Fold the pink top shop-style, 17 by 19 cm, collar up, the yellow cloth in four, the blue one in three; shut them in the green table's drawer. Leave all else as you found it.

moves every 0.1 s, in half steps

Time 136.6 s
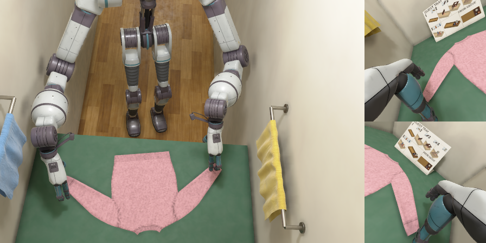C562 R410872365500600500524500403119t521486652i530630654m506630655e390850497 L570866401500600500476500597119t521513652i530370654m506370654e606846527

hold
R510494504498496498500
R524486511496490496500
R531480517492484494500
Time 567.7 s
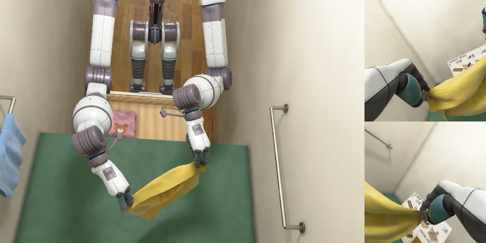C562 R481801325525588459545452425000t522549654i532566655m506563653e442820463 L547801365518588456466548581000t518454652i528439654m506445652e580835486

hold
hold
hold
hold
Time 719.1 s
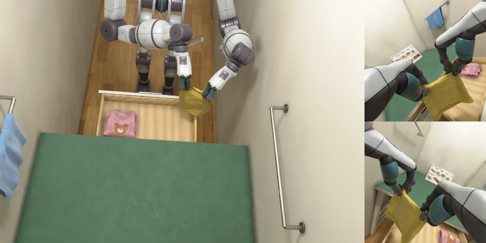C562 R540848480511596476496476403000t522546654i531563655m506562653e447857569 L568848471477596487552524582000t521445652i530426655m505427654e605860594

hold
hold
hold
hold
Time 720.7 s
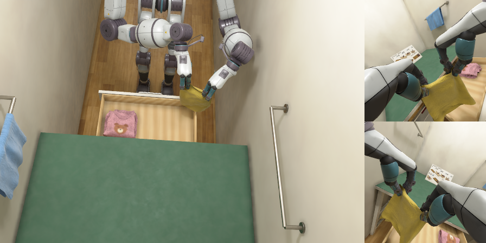C562 R540847481511596475496475403000t522546654i531563655m506562653e447857570 L568848472477596486552524582000t521445652i530426655m505427654e605860594

hold
hold
hold
hold
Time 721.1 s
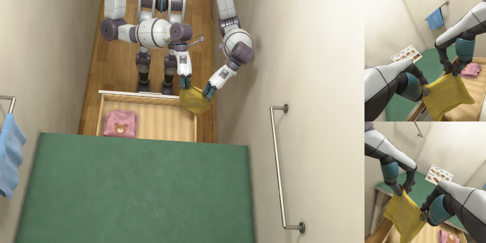C562 R540847481511596475496475403000t522546654i531563655m506562653e447857570 L568847472477596486552524582000t521445652i530426655m505427654e605860594

hold
hold
hold
hold
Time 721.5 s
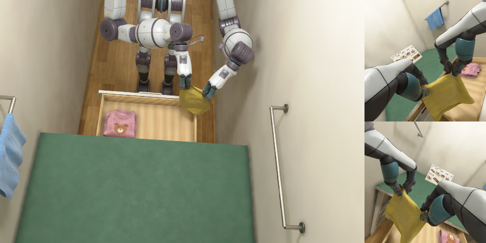C562 R540847481511596475496475403000t522546654i531563655m506562653e447857570 L568848472477596486552524582000t521445652i530426655m505427654e605860594

hold
hold
hold
hold
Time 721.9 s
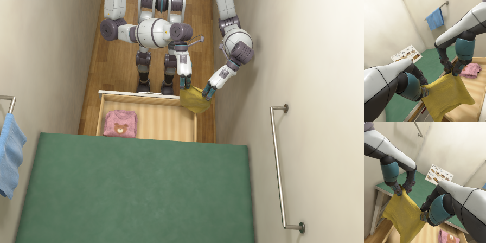C562 R540847481511596475496475403000t522546654i531563655m506562653e447857570 L568848472477596486552524582000t521445652i530426655m505427654e605860594

hold
hold
hold
hold
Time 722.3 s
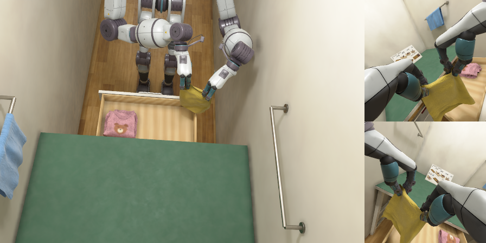C562 R540847481511596475496475403000t522546654i531563655m506562653e447857570 L568848472477596486552524582000t521445652i530426655m505427654e605860594

hold
R488498500500498500500 L490498502500498500500
R476498501 L480498503500496500500
R470500501500496500500 L474498505500496500500
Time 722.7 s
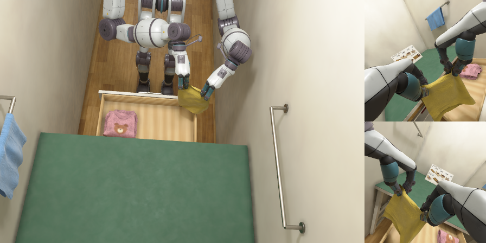C562 R537847481511596475497475403000t522546654i531563655m506562653e445857570 L565847472477596486551524583000t521445652i530426655m505427654e604860594

R470502501 L474500505498496500500
R470502501500496500500 L474502505500494500500
R472504501500496500500 L474504505500494500500
R470506499500496500500 L472504505500496500500
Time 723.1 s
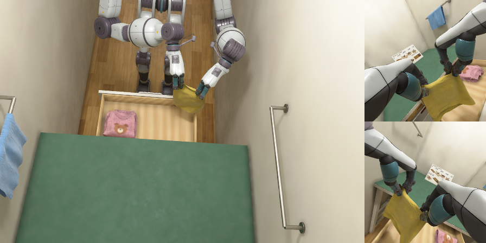C562 R531848481512596475500475403000t522546654i531563655m506562653e438857572 L559848473477596485548524584000t521445652i530426655m505427654e600862596

R468506501500496500500 L472508505500496500500
R464508503500496500500e460496508 L470508507500494500500
R464510503502496500500e458496510 L468508509500494500500
R462512500502496500500e457496514 L466510509500494500500
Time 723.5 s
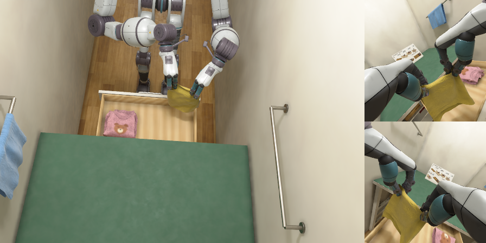C562 R524850481513596476503476403000t522546654i531563655m506562653e430857574 L553850475478596484544524586000t521445652i530426655m505427654e595864598

R464512501500496500500e457496516 L466512507500494500500
R462516502500494500500 L466516509500494500500
R462516504500494500500 L466516509500494500500e465512515
R460516502500494500500 L464516509500494500500e467512517
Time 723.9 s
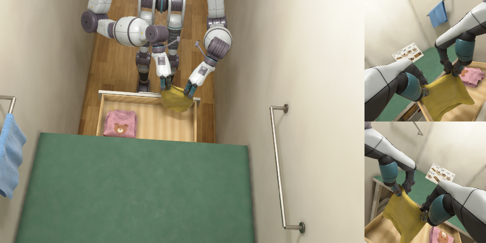C562 R516853482514596477506476403000t522546654i531563655m506562653e421856578 L545853476479596483540524588000t521445652i530426655m505427654e589866601

R458520504500494500500 L462520510500494500500e491506518
R460524504500494500500 L462524510500494500500e511500518
R462528506 L461528512500496500500e501502522
R458536508500496500500 L461534514500496500500e481508529
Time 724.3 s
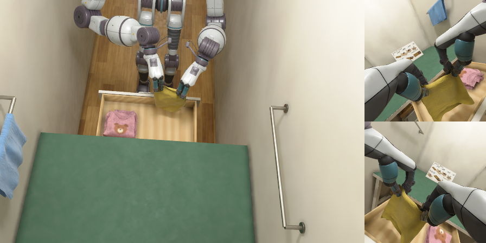C562 R507859483514596477510476403000t522546654i531563655m506562653e411854584 L536859479480596483537524590000t521445652i530426655m505427654e587867605

R458546510500494500500 L461544516500494500500e495506530
R460548508500494500500 L461546514500494500500e515502527
R466548507500494500500 L467548513498496500500e503504528
R472546503 L476548507498496500500e483506529
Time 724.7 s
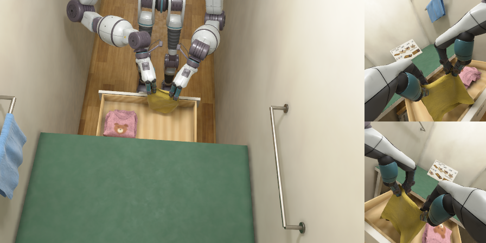C562 R499869485515596478514476404000t522546654i531563655m506562653e401853592 L528869482480596482533524591000t521445652i530426655m505427654e587868611

R478548497500496498500 L480548501500496500500e481506525
R483544481498494498500 L482542487498494502500e502500508
R487546467496494500500 L489546474496494502500e520496495
R492546460494496500500 L493542466494496502500e510498490
